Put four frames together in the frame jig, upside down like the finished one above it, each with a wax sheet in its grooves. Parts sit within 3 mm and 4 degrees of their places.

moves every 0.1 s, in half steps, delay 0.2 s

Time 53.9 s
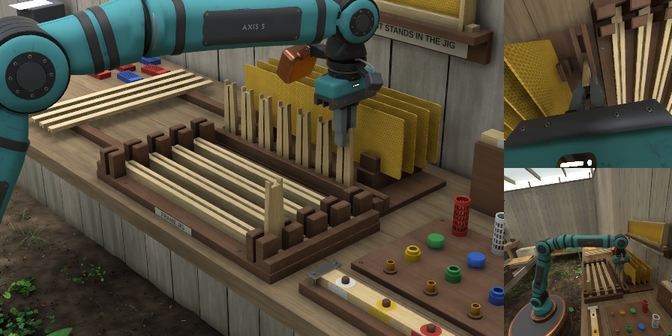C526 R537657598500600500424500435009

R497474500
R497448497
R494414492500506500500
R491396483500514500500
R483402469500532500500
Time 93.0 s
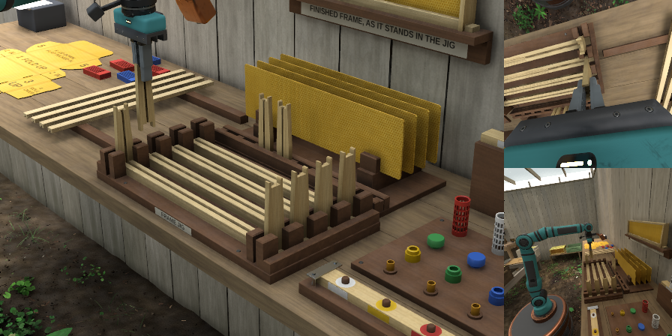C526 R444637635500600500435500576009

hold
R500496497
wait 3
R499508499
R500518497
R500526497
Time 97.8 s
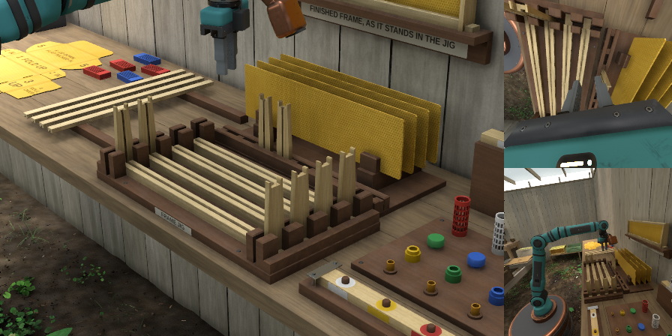C526 R488636638499600500554500584026

R572542504500542497500
R551540503501524499500
R524526501
R508512500
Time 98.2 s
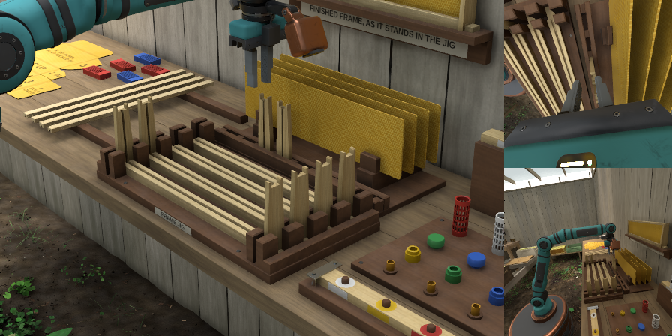C526 R502644639500600500575500566026

hold
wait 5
R496496501
hold
hold
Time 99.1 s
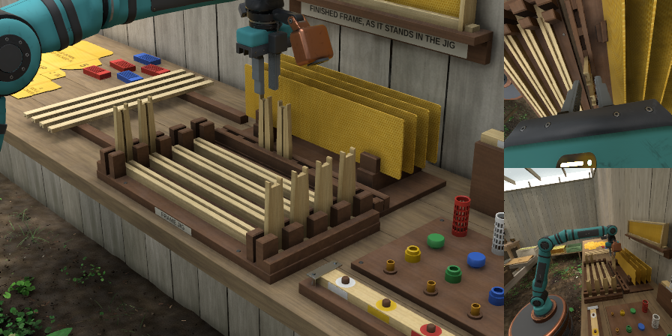C526 R503646639500600500576500565026

hold
hold
R497524497
R497548497
R499562499
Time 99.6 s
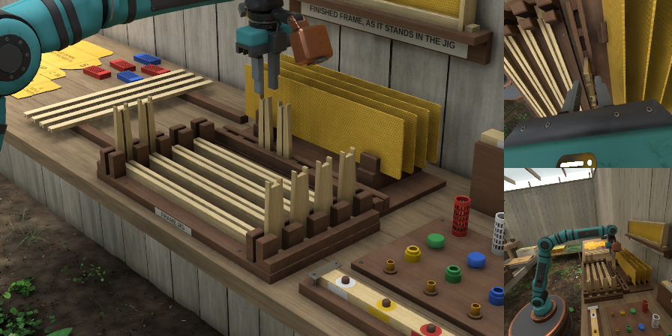C526 R503646639500600500576500565026

R497554500
R497534500
R496516499500500500474
hold
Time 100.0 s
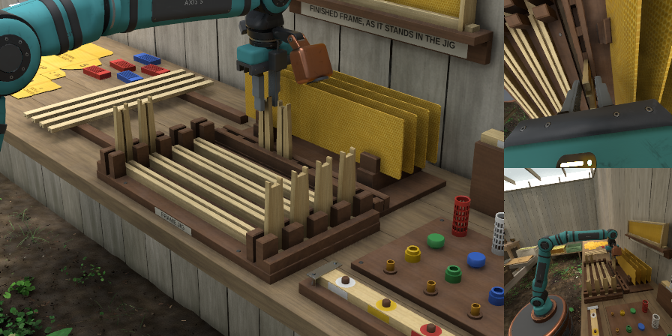C526 R503656639500600500576500565026

hold
hold
R497494500
R497474500
R497448500
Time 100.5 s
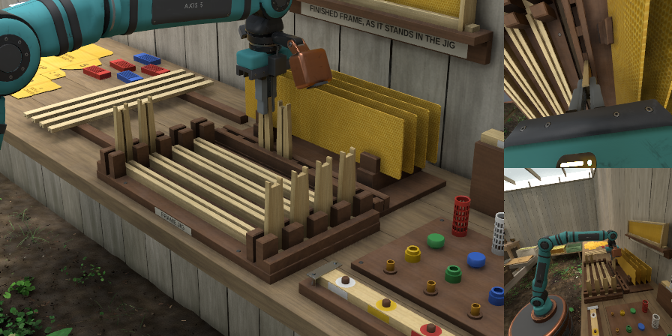C526 R503656639500600500576500565009

R492414500500496500500
R483396500500488500500
R467404502500468500500
R452424503500448500500
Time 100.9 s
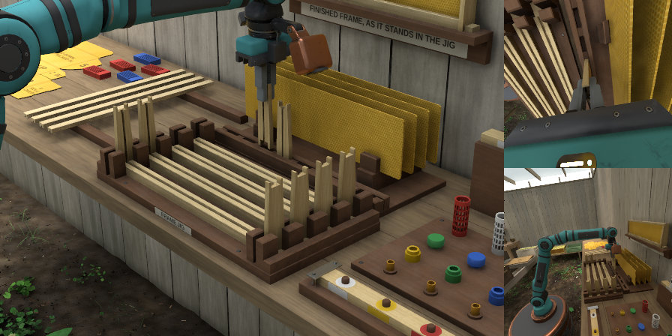C526 R502645639500600500575500567009

R438448506500434500500
R431462507500428500500
R425474507500428500500
R424482506500428500500
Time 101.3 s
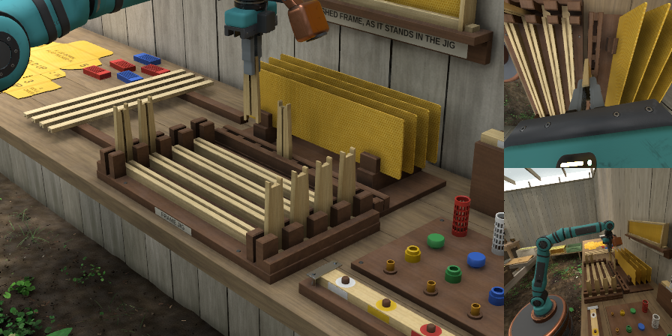C526 R493635640500600500548500588009

R422488507501428499500
R424492506501428499500
R422494507501426501500
R424496506501426501500
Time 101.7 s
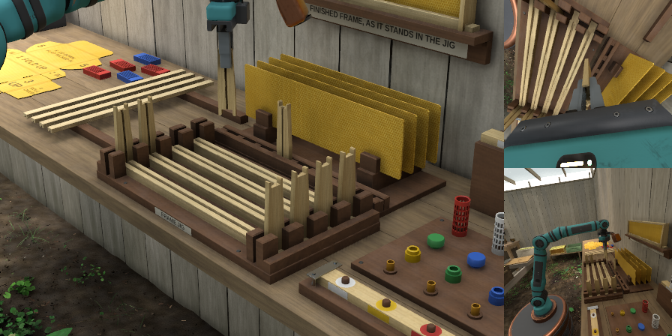C526 R481633641500600500507500600009

R424498506500426500500
R424500506500428500500
R421502506500430500500
R421506506501434501500
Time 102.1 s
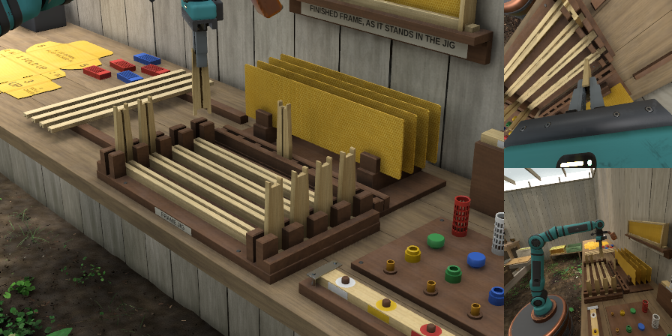C526 R468633643500600500464500593009

R431516505501450501500
R445520505501470501500
R467518502
R484510501500496500500
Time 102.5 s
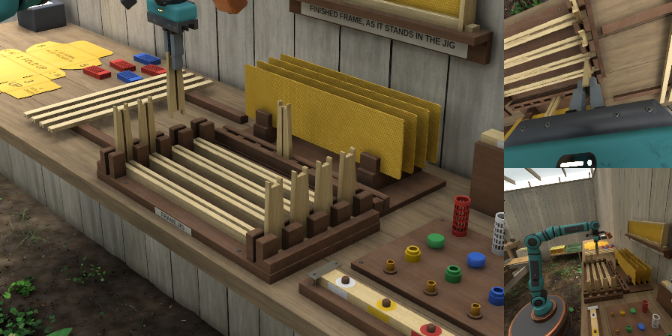C526 R456635644500600500437500577009

hold
hold
hold
hold
hold
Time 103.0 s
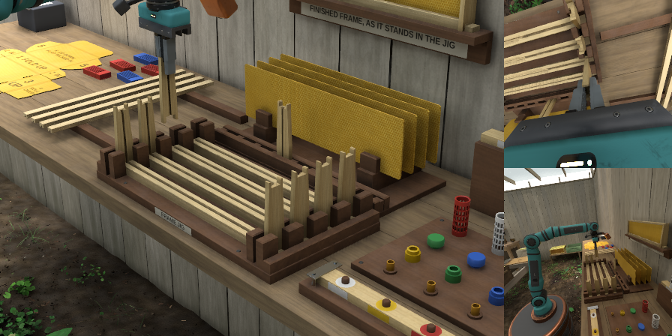C526 R454637644500600500435500576009

R499496496
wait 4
R500508497
R500520497
R500528497
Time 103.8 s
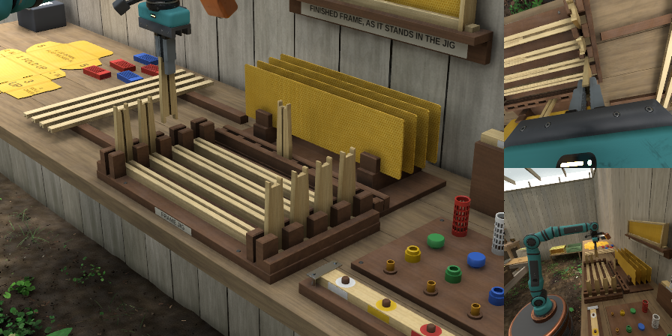C526 R454637644500600500435500576009

R500528497
R500526497501500501500
R499526499
R499530499503500503500
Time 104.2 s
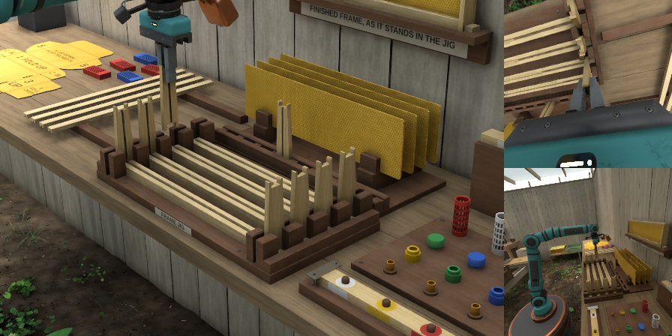C526 R455642643500600500435500576009

R497532500
R497534500
R497532500
R497532500
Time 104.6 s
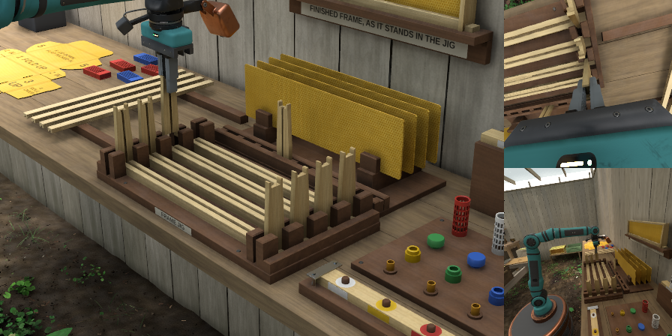C526 R455648643498600501435498576009

R497530500500500500500
R499528499499500499500
R499522499
R500512497500500497500
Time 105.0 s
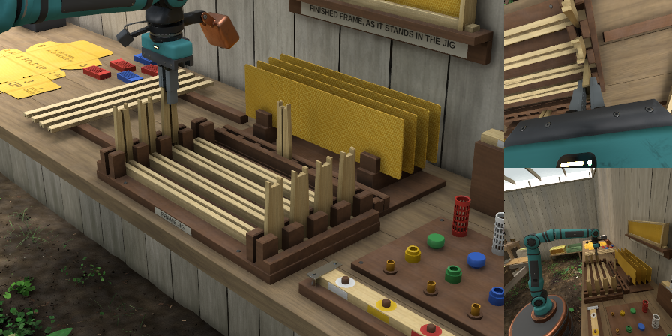C526 R454653643499600500435499576009

hold
R499498499499500499500
hold
hold
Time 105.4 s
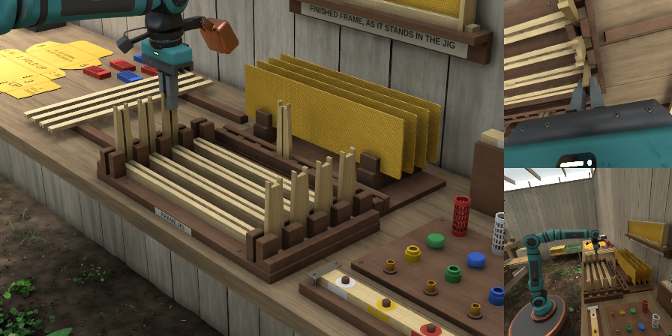C526 R454655643500600500435500576009

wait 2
R500498497500500500517
R500496497
hold
R499490499
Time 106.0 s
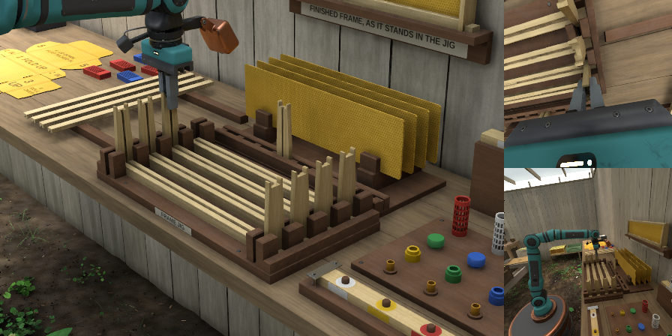C526 R455655644500600499435500576009

R499470499
R499444499
R503412497501508499500
R511390494501518499500
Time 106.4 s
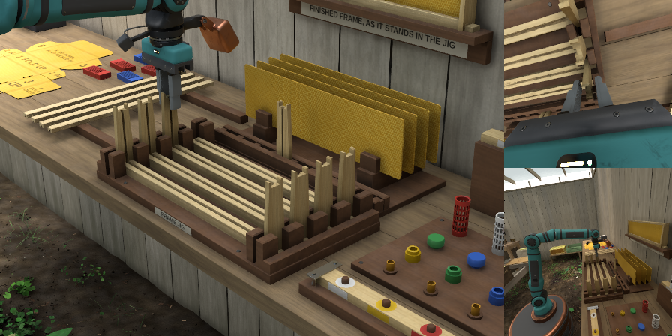C526 R455653643499600499435500576026

R530390490500538500500
R548406486500554500500
R566436481500568500500
R582462477500572500500
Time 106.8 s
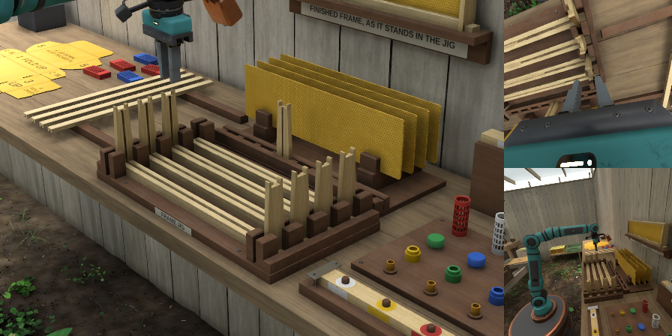C526 R457636643500600500446500584026

R590484474500574500500
R595500473500574500500
R593512474499574499500
R593520474499574499500
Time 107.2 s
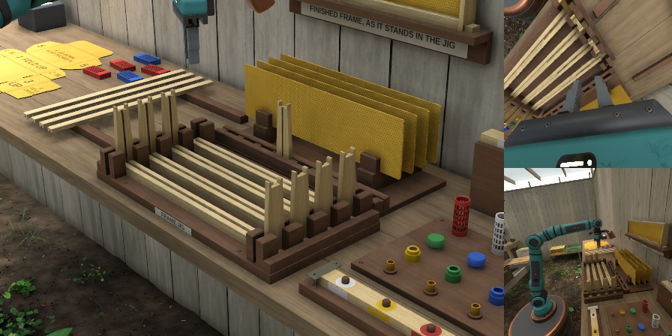C526 R471629639499600500485500599026

R593524474499572499500
R590528474500572500500
R589530473500572500500
R590532474500572500500
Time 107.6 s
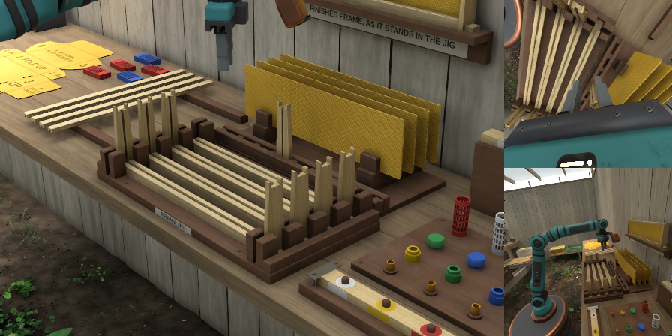C526 R487633635500600500528500596026

R590534474499570499500
R589538476499564499500
R571540480499544499500
R549538484500524500500
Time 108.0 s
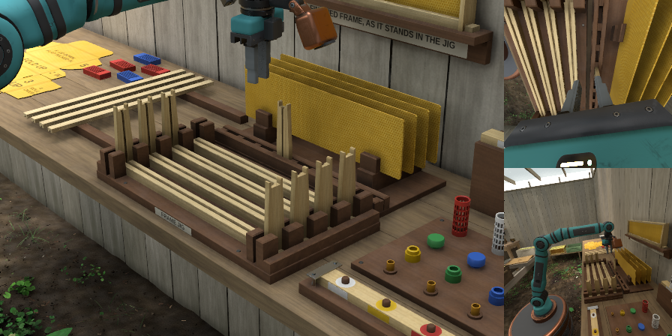C526 R503639631499600500565500576026

R525526491
R510512496
hold
hold
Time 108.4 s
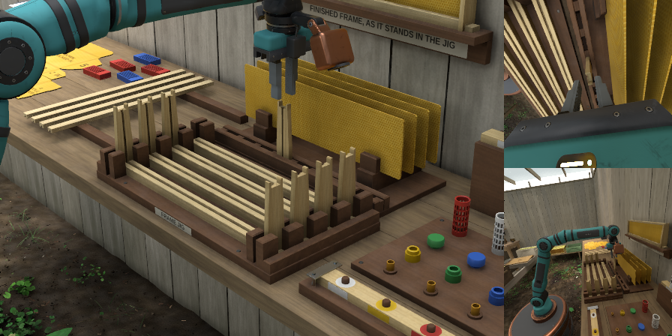C526 R512645628499600500576501565026

hold
hold
hold
R496498501
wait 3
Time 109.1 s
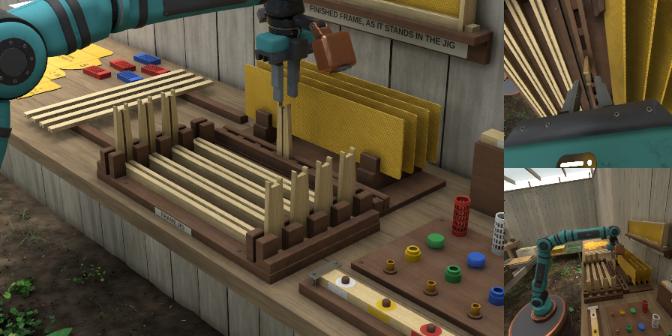C526 R512646629499600500576500565026

hold
R496520499
R496546499
R497560500
R497556500
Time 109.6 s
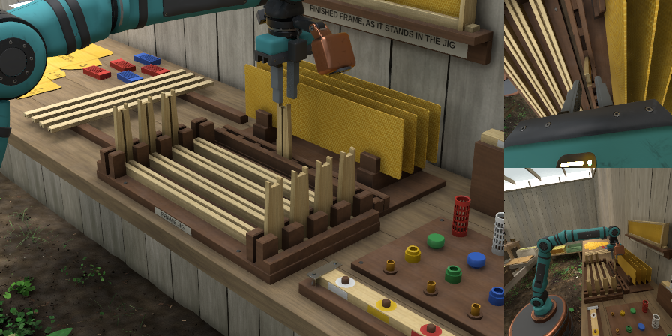C526 R512649629499600500576500565026

R499534499
R497516497500502497474
hold
hold
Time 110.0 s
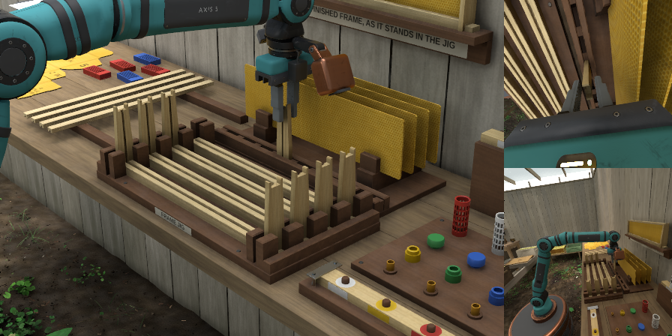C526 R512657629499600500576500565018

R497496500500500500500
R499492501
R497472500
R497448500
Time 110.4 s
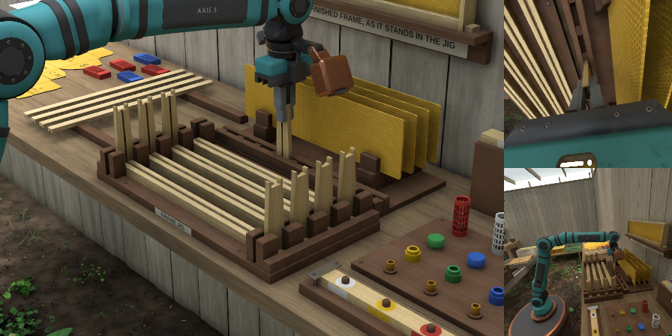C526 R512656628500600500576500565009

R490416501500494500500
R482396507500486500500
R465402516500466500500
R451422524500448500500
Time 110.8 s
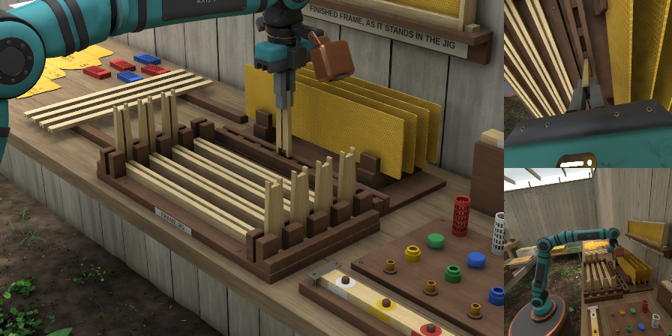C526 R511645629500600500574500567009

R439448530500434500500
R432464534500428500500
R427476534500428500500
R425484536500428500500
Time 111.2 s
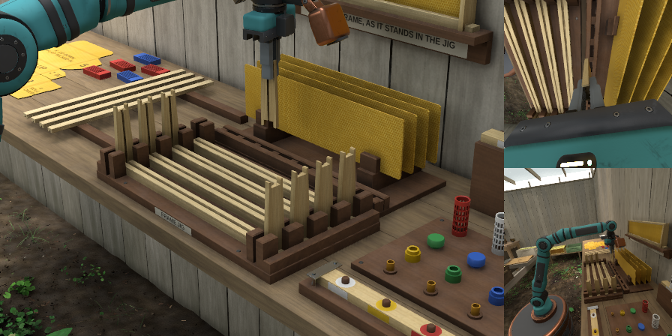C526 R502635634500600500547500588009

R425490536500428500500
R427492537501426501500
R427494537501426501500
R427496537501426501500
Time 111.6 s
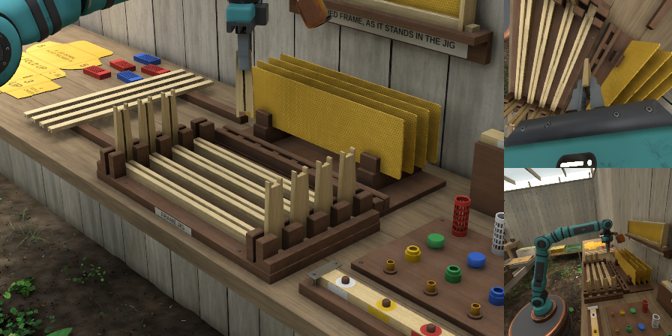C526 R490633640500600499506501600009

R425498536501428499500
R424498537501428499500
R422502536501430501500
R424506537501434501500
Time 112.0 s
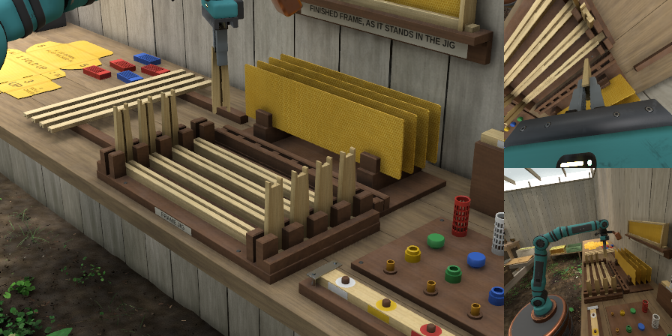C526 R478633646501600500464500593009

R435516531501452501500
R448520524500472500500
R469518514500488500500
hold
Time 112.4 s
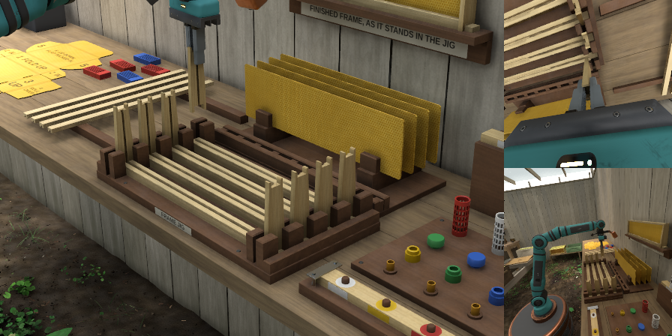C526 R466635652500600500436500577009

hold
hold
hold
hold
hold
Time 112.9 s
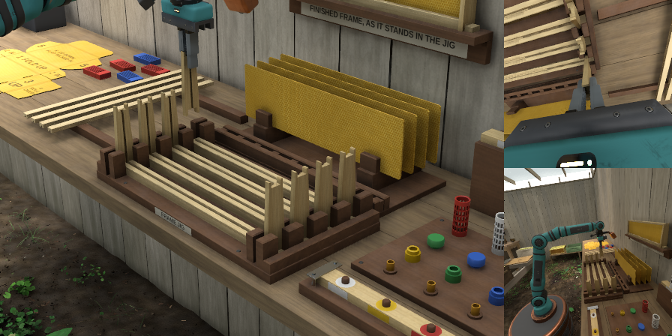C526 R465637653500600500435500576009

hold
R500496497
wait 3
R499508499
R499520496
R499528496
R500528497
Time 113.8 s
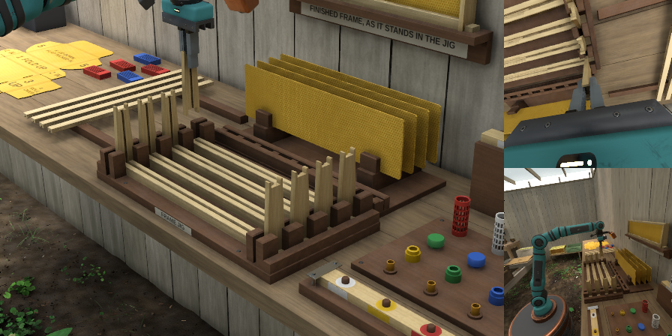C526 R465637653500600500435500576009

R499526499501500501500
R499528499
R499528499503500503500
R497532500
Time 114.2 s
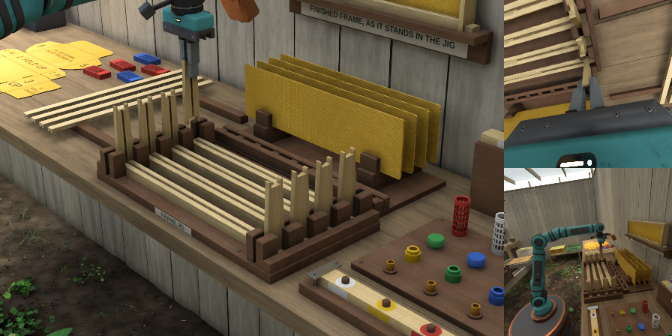C526 R465643652500600500435500576009

R497534500
R497534500
R497532500
R497530500501500499500
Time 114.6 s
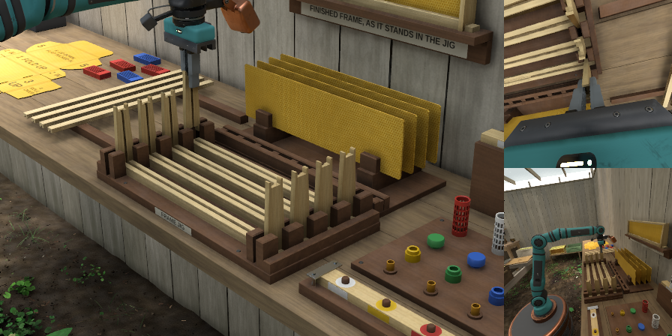C526 R465648652499600501435499576009

R499526499500500497500
R499522499
R500514497499500499500
hold
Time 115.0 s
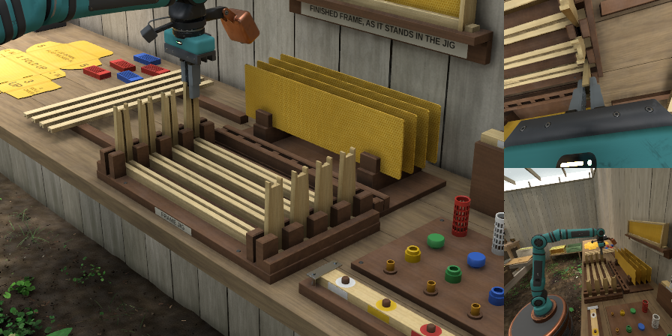C526 R465654653500600500435500576009

hold
hold
hold
R499498499499500499517
hold
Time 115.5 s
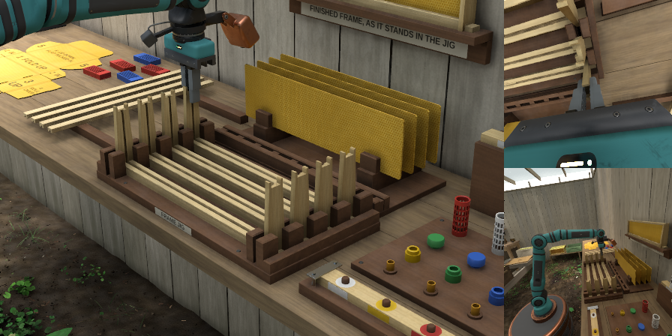C526 R465655652500600500435500576009

R499496499
R499488499
R499470499
R499446499500502500500
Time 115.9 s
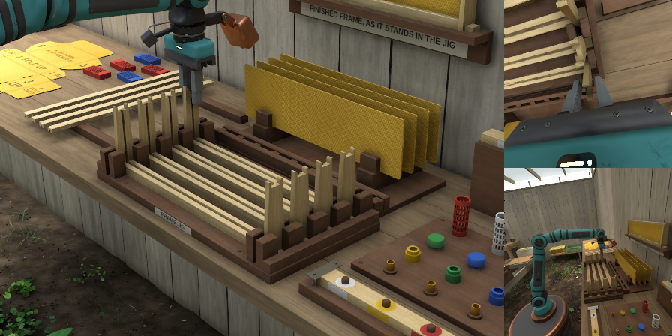C526 R465655652500600499435501576026

R503412497500512500500
R510388496500526500494
R524380490500544500500
R540386486500558500500
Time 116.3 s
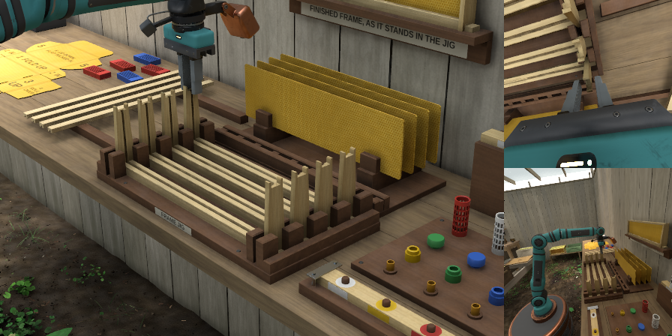C526 R465645652500600499438501578023

R562406480500568500500
R580426473500572500500
R597456470500574500500
R607480466500574500500
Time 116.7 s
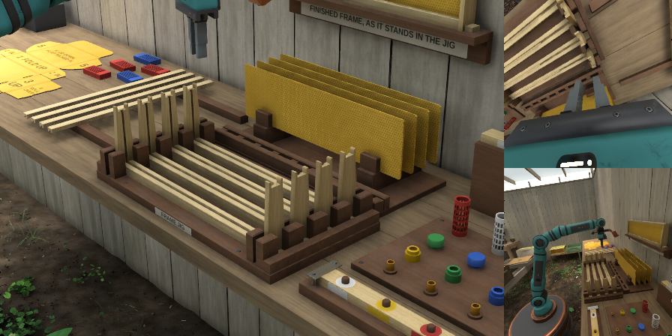C526 R473627650500600500467500594020

R610504466500574500500
R609518464500572500500
R607528466500572500500
R607534466499572499500
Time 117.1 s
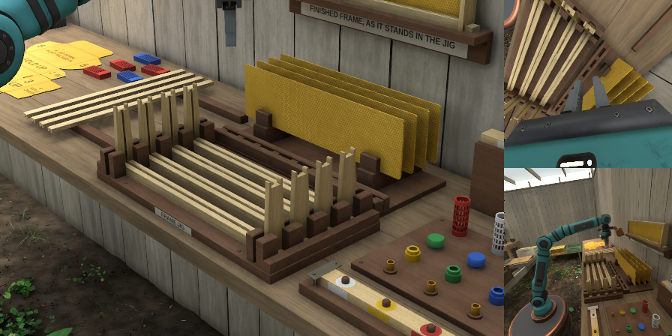C526 R491624645499600500510500600020

R606538467499572499500
R604538466499572499500
R603540467500566497500
R599544468501558499500
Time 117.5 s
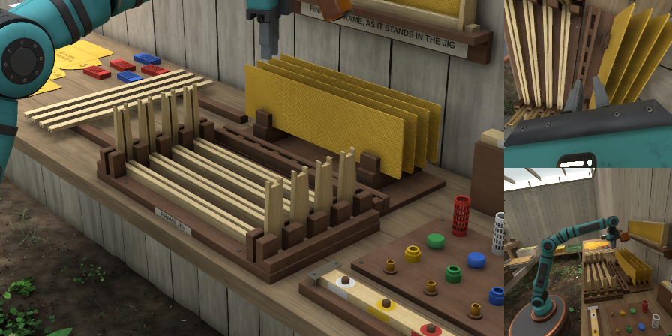C526 R509630639499600500550500586020

R578546476500540500500
R552542481500522500500
R525526491
hold
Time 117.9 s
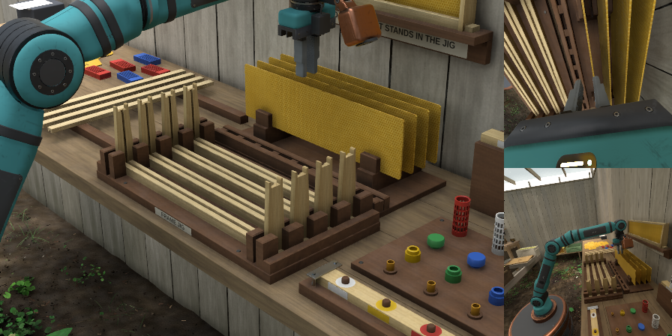C526 R525638634499600500575500566020

hold
hold
hold
hold
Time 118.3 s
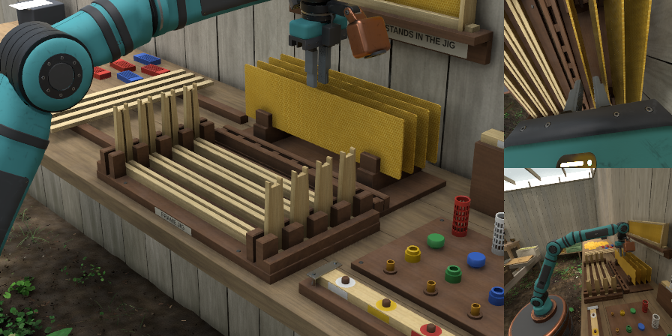C526 R528641634500600500576500565020

hold
hold
R494498500
hold
hold
R497496500
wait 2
R499524499
R499550499
